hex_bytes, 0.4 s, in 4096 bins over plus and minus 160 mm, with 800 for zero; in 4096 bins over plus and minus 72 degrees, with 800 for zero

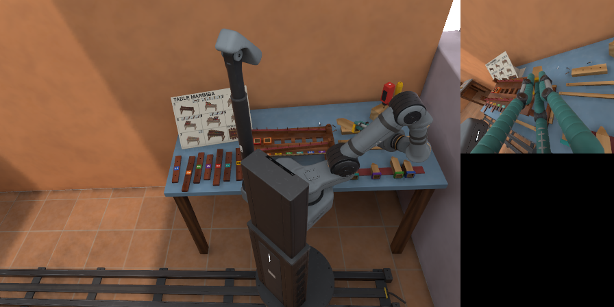R 421 1059 1079, -47 27 84, 85 -12 51, 13. Base. Camera 1329, -11 73 68, 99 15 0

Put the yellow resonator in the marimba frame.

B8365CAB19686218D3FFF800800800
